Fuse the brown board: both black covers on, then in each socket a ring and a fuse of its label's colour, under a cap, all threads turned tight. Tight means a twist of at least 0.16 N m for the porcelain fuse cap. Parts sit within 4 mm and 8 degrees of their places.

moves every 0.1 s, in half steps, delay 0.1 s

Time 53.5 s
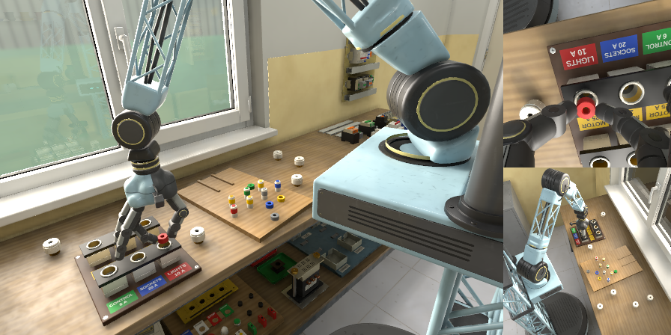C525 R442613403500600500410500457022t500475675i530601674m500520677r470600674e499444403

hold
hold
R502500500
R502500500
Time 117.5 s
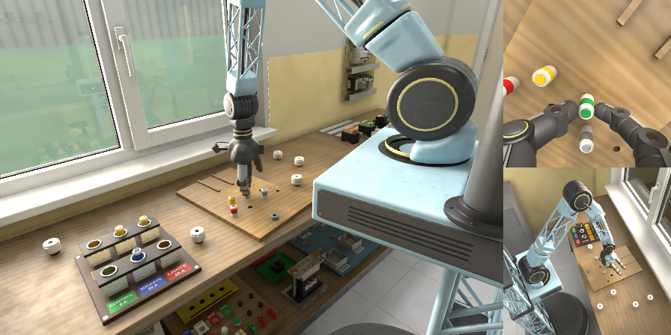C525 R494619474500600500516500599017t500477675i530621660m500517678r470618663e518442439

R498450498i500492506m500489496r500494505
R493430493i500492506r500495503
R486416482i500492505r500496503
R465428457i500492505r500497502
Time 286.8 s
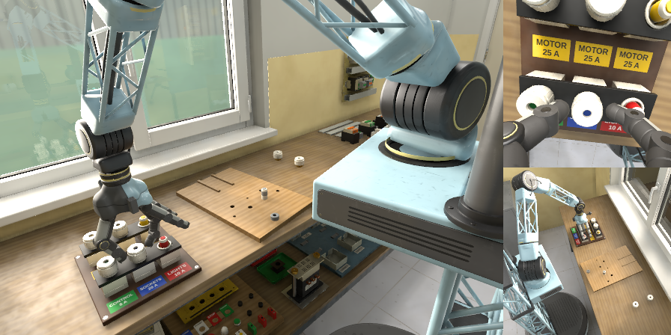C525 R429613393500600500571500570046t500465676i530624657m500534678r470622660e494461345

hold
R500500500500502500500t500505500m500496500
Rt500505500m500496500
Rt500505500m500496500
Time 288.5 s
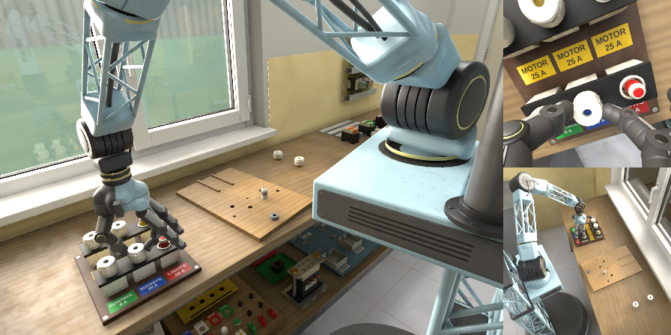C525 R429613393500600500597500525031t500473675i530602673m500527677r470604673e494466338

R500502500500512500500i500497501
R500500500500500500500i500496502
hold
hold
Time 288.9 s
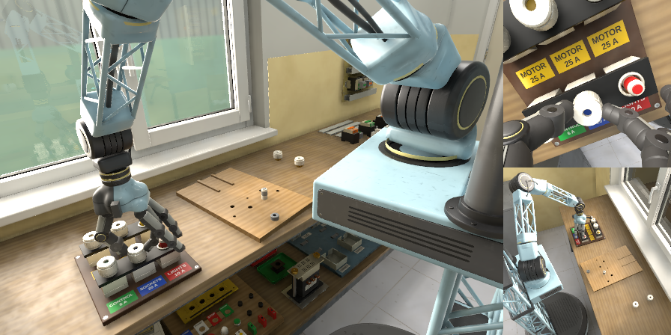C525 R429613393500600500598500522031t500473675i530598675m500527677r470605672e494466337

hold
hold
hold
R500500500500506502500
R500502498500512502500
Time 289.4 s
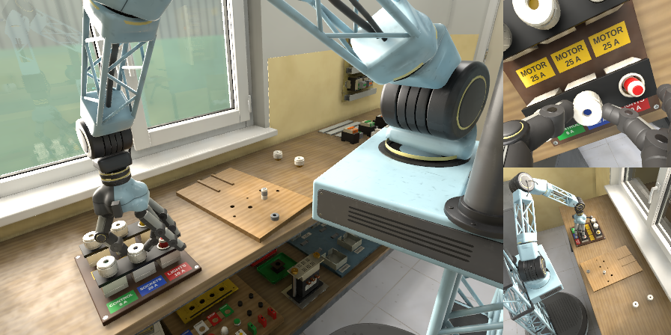C525 R429613393500600500597500522031t500473675i530595677m500527677r470606672e494466338

hold
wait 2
Rt500506498m500491497r500501499
R498502500500500500500t500501500m500499500r500501500
Rt500499500m500501500
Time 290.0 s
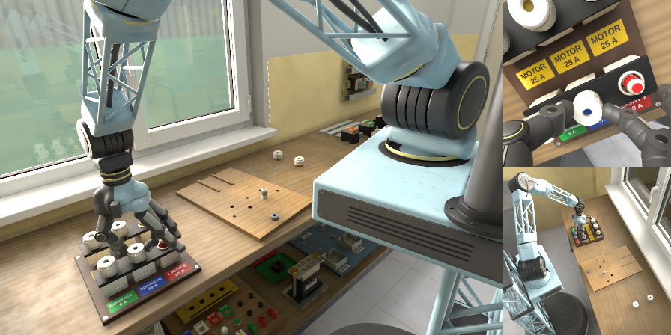C525 R429613393500600500598500518032t500472675i530595677m500527677r470605672e494466337

Rr500501499
Rt500498500m500499500
R500498500m500500499
R500484500t500494500i500502499m500504500r500502499
R504466503498498500500t500492500i500516491m500507500r500510493
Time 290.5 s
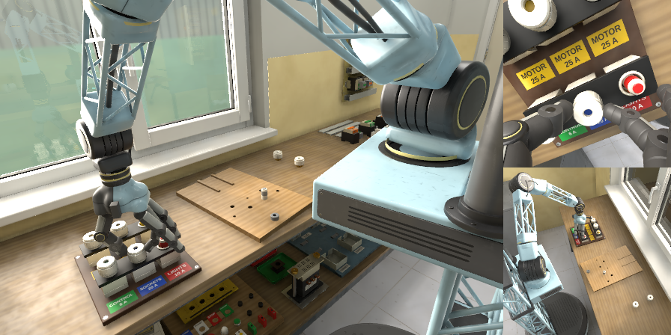C525 R429613393500600500598500518036t500471675i530595677m500529677r470605672e494466337

R519450521500490500500i500519489m500507501r500513490
R536446545500480500500i500519488m500504501r500511492
R552460565500472500500i500515489m500501501r500511491e520448547
R562478579500466500500i500512491e512454558
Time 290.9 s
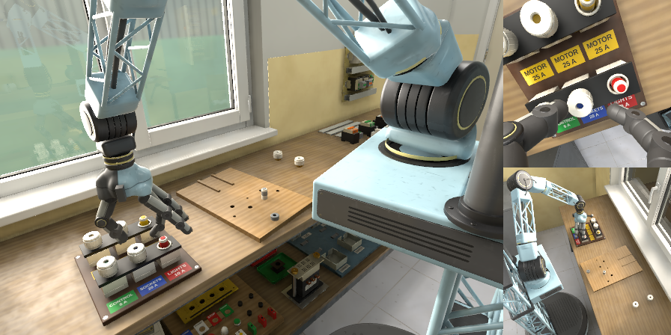C525 R433604397500600500597500526049t500463676i530612667m500536677r470617664e498458341

R569492586500464500500i500509493r500504496e507458568
R569496586500462498500r500504496
R569498586500460498500
R567500584500456500500
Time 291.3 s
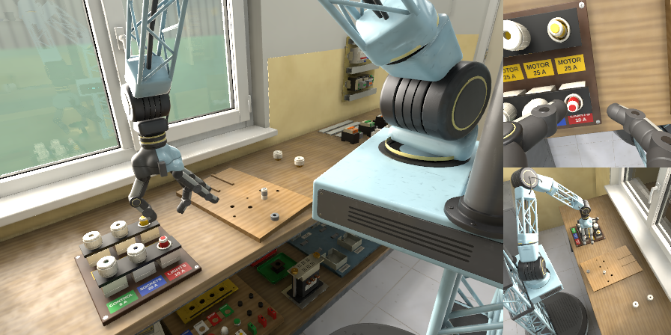C525 R447601415499600500586501550050t500463676i530624658m500536678r470620661e500449355

R569500586500456500500
R571498586500454498500
R569500584500452498500e511478580
R567500584500452500500e513480580
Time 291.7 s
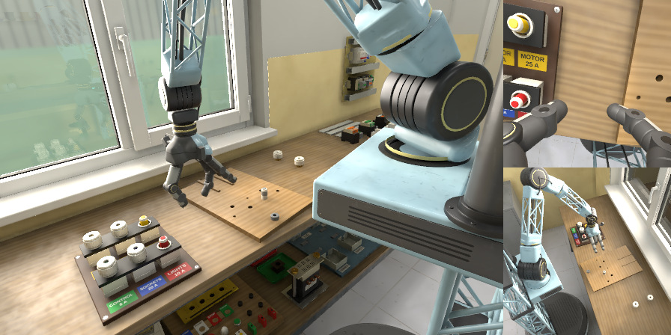C525 R462601433500600499565501576050t500463676i530624657m500536678r470620661e503441374

R569500584500450500500
R569498586502448500500
R569500584502450498500
R566500581500450498500
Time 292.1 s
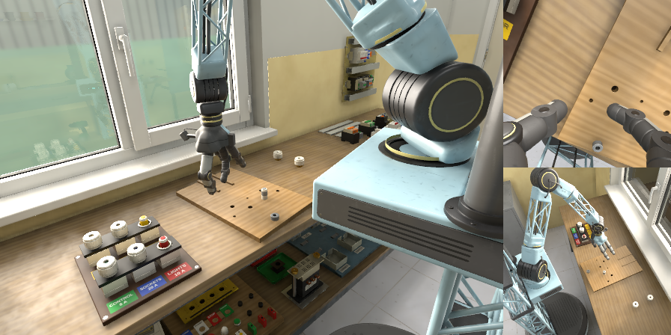C525 R476601451499600500532501595050t500463676i530624657m500536678r470620661e507437393

R564500579500450500500
R566500581500450500500
R566500581500450500500
R564500581500450500500
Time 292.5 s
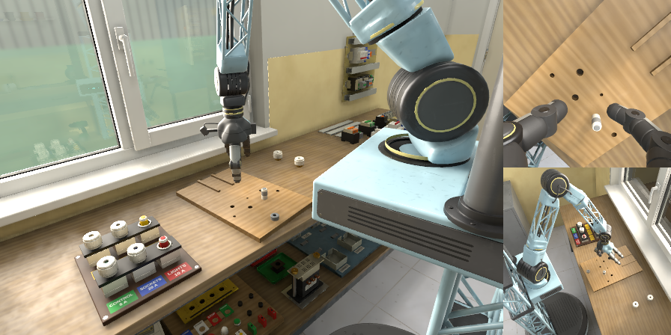C525 R490601468499600500495500600050t500463676i530624657m500536678r470620661e514434412

R566500581500450500500e535498571
R566500579500450500500
R566500579500450500500
R567500584502450500500
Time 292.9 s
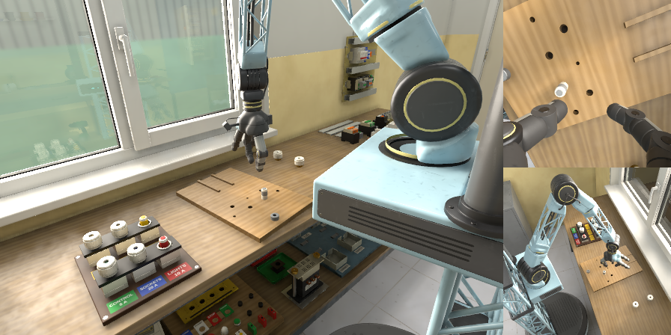C525 R504601486500600499459500591050t500463676i530624657m500536678r470620661e522434428

R569500586502452500500
R567500586500452500500
R567500584500454500500
R569500586502454500500
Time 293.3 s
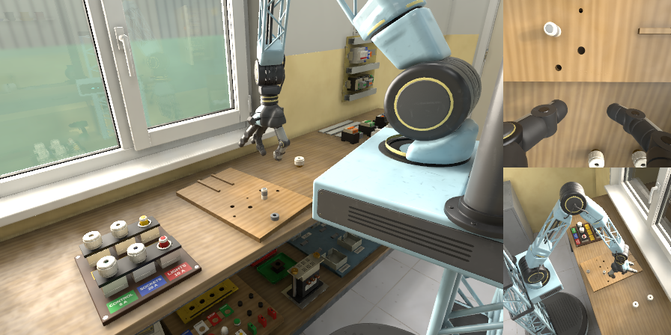C525 R519601504500600499428500570050t500463676i530624657m500536678r470620661e533435444

R569500584502456500500e547514559
R567502584500458500500e545518556
R567504584500460500500e549520557
R567508584500462500500e551524557
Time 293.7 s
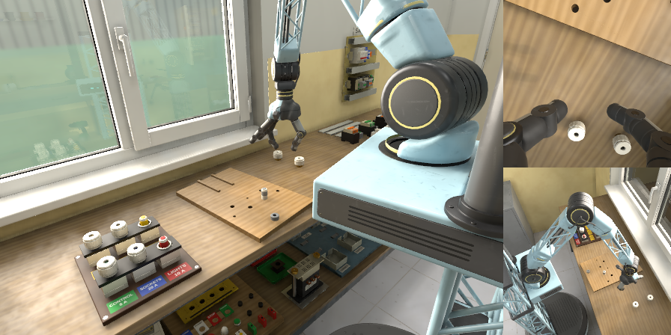C525 R534601522500600499409500542050t500463676i530624657m500536678r470620661e544438457

R566516581502466500500e549528559
R561528575502470500500e542536560
R545534556502478500500
R526536532502486500500
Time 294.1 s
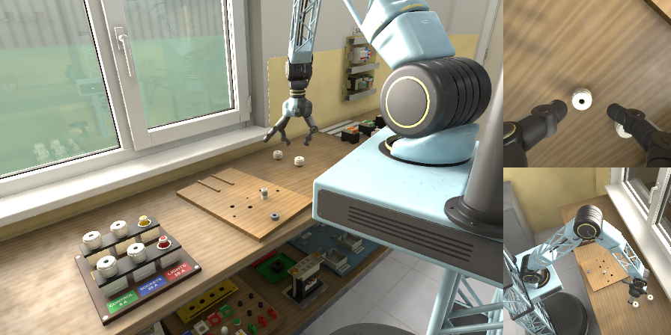C525 R548605539500600499401500517050t500463675i530624657m500536678r470620661e554444470

R509526511502492500500
R502510502
hold
R500498500500500500500
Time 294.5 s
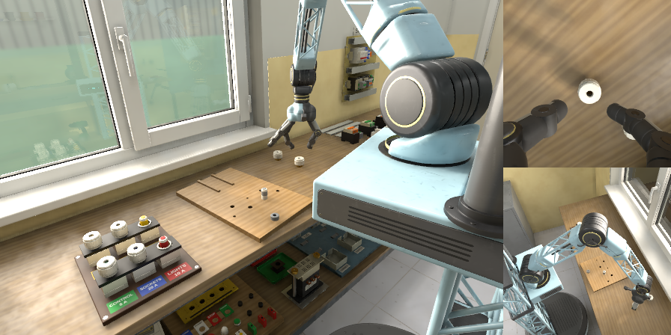C525 R551610544500600500400500510050t500463676i530624657m500536678r470620661e557448475

R500500500
hold
R498508500
R494522497
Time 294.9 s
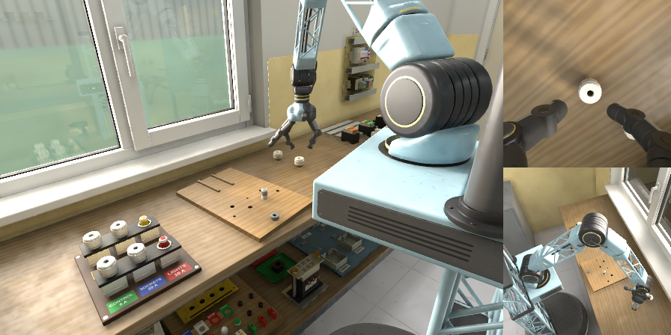C525 R551610544500600500400500510050t500463675i530624657m500536678r470620661e557448475

R492542497
R494558499
R496558499
R498546500
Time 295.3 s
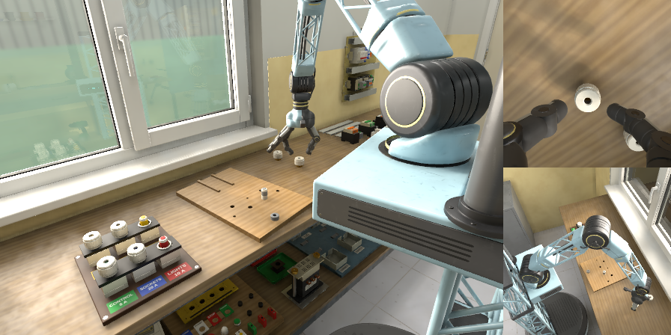C525 R550620543500600499400500510050t500463675i530624657m500536678r470620661e555456481

R500526498502498500500
hold
R500502498
hold
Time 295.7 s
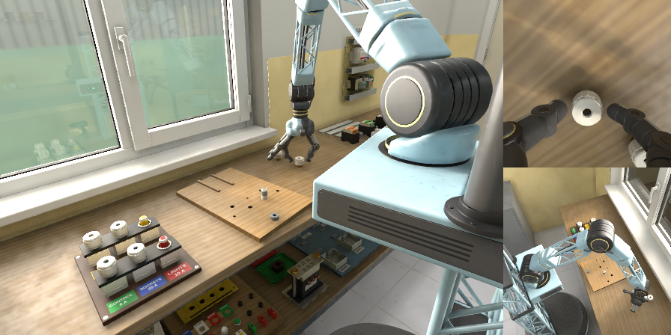C525 R550625543500600500400500509050t500463676i530624657m500536678r470620661e555458483

R500500500t500501500m500499500r500503497
Rt500509500m500490500
hold
Rm500491500
Rm500493500
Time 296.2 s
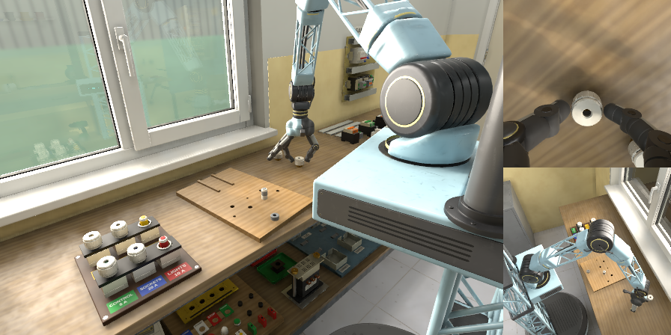C525 R550625543500600500400500509039t500468676i530624657m500530678r470619662e555458483

Rt500506500m500489499
Rt500509500m500488499
Rt500512499m500486497
Rt500514498m500484495
Rt500515496m500484495
Rt500515494
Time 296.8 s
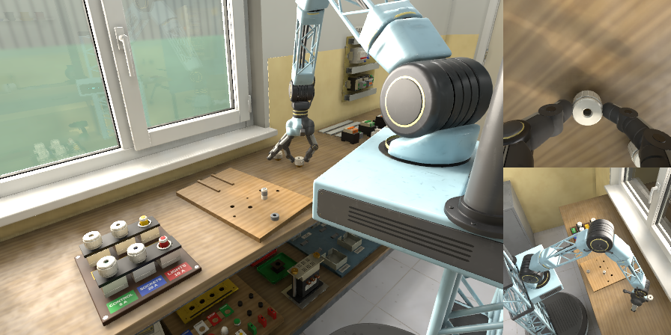C525 R550625543500600500400500509035t500470677i530624657m500529680r470619662e555457483

hold
hold
R500500500
R500484500
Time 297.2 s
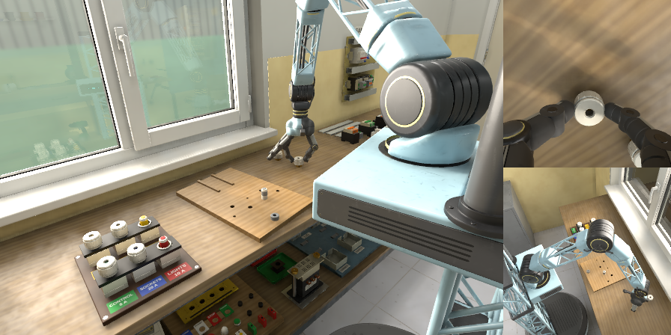C525 R550625543500600500400500509035t500473676i530624657m500531680r470619662e555457483

R500464500
R495432495500492500500
R487410490500482500500e503442448
R468410471500470500500
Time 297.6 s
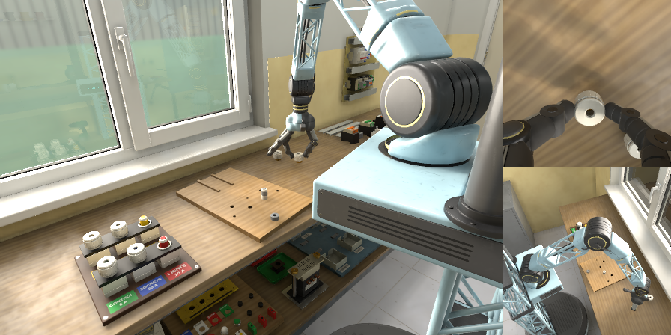C525 R550617543500600500400500507035t500473676i530624657m500531680r470619662e556452479

R448424453498462500500
R430448438498458500500
R421470429500454500500
R413488424500450500500
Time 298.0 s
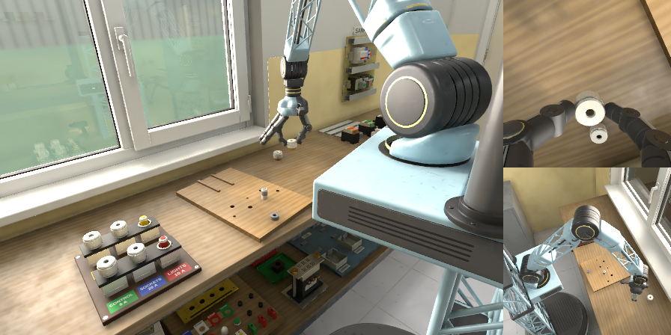C525 R540601534500600500402500481035t500473676i530624657m500531680r470619662e555440466

R413496426500448500500
R415500424498446500500
R415500424498444500500e470490470
R415498424500442500500
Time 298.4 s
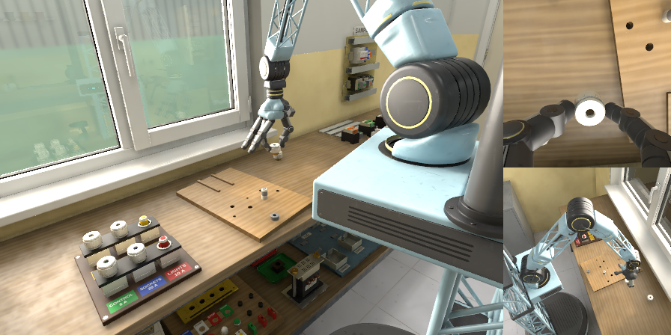C525 R521600518500600500416500445035t500473676i530624657m500531680r470619662e551436458

R415498424500440500500
R415500424498438500500
R415500424498438502500
R415500424498438502500
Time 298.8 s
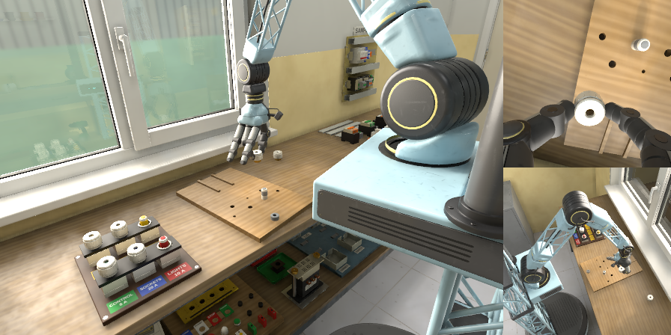C525 R503600502501600500449501414035t500473676i530624657m500531680r470619662e544435452

R415500424500436502500
R415500424500436502500
R415500424500438500500
R417498424500438500500e462508483
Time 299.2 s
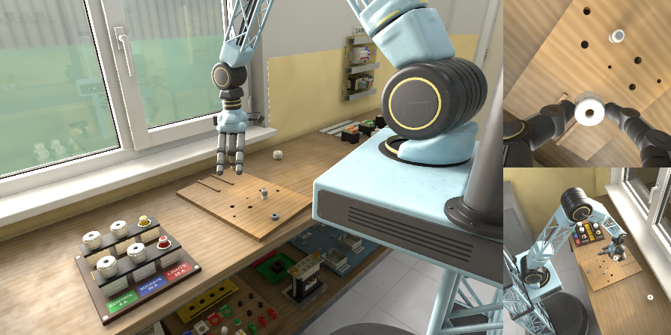C525 R482600483500600500500500400035t500473676i530624657m500531680r470619662e537436448

R415500424498438502500e462510485
R415500424498440502500e463514489
R415500424500442502500e465518493
R415500426500444502500e463520493
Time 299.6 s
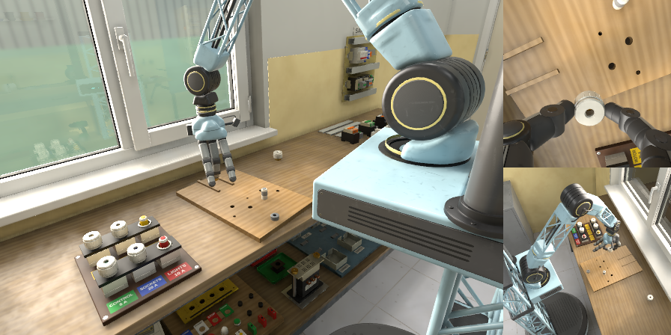C525 R467600469500600500539500408035t500473676i530624657m500531680r470619662e530437446

R415498424500444502500
R415500424500446502500
R415500424500448502500
R415500426500452502500
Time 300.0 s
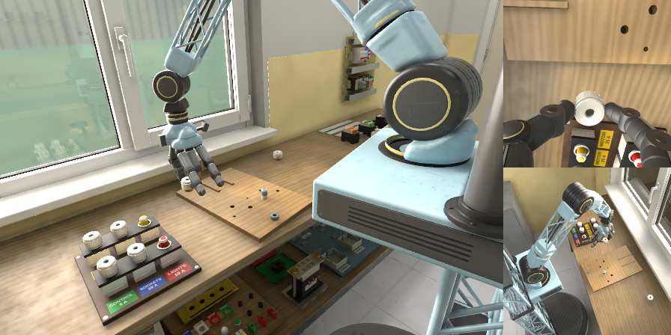C525 R448600453500600500573500432035t500473676i530624657m500531680r470619662e522442444

R417500426500456500500
R419502427500460500500
R422502431500464502500
R440504448500474502500
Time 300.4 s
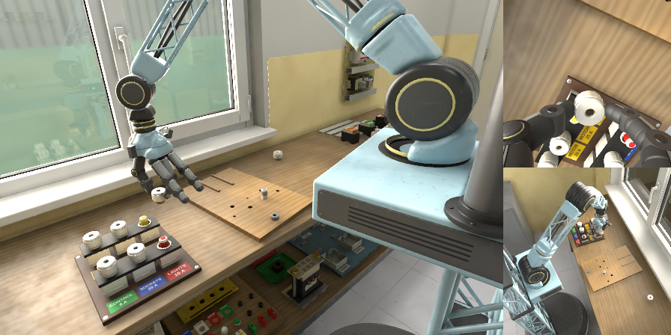C525 R430600437501600500592500460035t500473676i530624657m500531680r470619662e511449442

R462504465500484502500
R482504483500492502500
hold
hold
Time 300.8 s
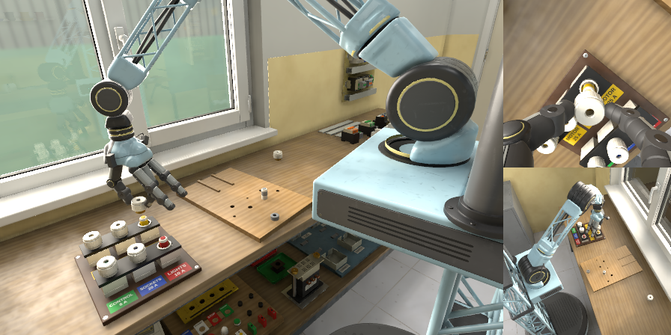C525 R421601429500600500597500474035t500473676i530624657m500531680r470619662e505453440

hold
R499512504497500494500
R499526506496500487500
R499540506497500490500
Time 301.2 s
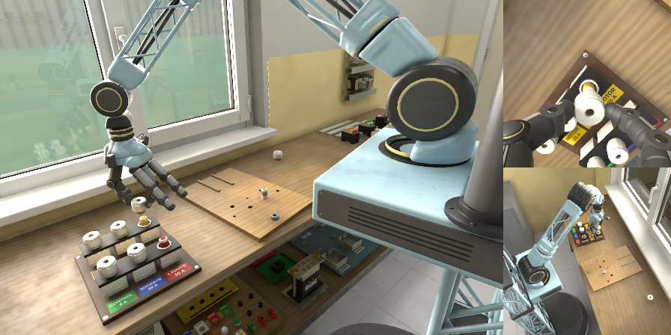C525 R421602429501600500597499474035t500473676i530624657m500531680r470619662e504455441

R500542502e476526499
R502532500
R500522500
R500512500
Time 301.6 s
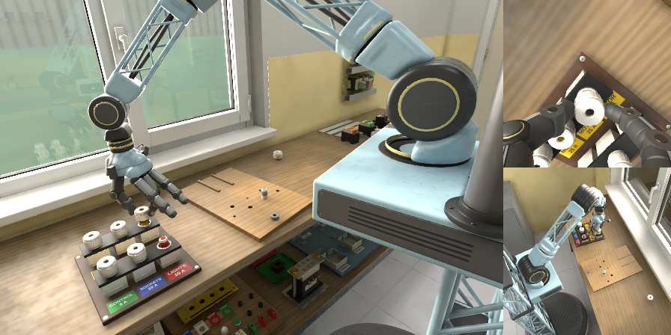C525 R421610430506600498596494474035t500473676i530624657m500531680r470619662e500461442

hold
hold
R502502500503520506500
R504502501505542511500
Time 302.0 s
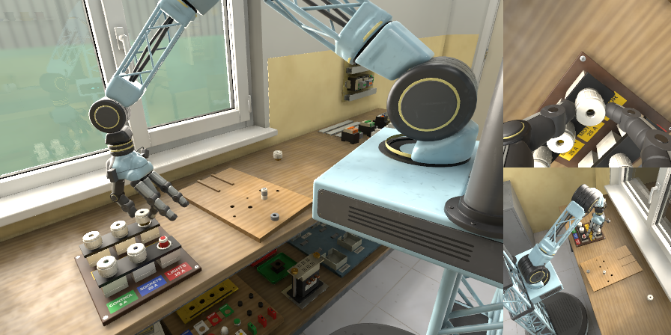C525 R421611430506600498596494474035t500474675i530624657m500532680r470619662e499462442

R504502501503550508500
R502502500501550504500
R502502498502550502500
R502502498502546500500
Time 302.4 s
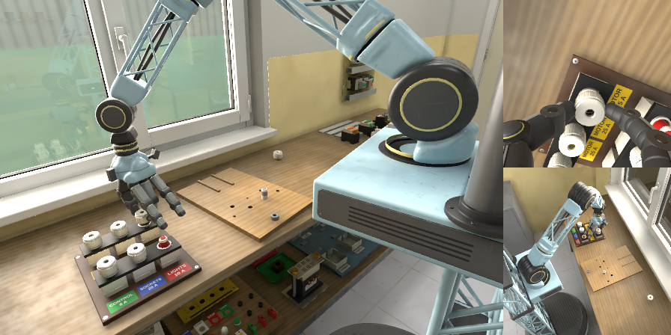C525 R421611430500600499583499444035t500473675i530624657m500532680r470619662e500457437

R500502498500530500500
hold
hold
R500502498500498500500t500499501m500486497r500501499
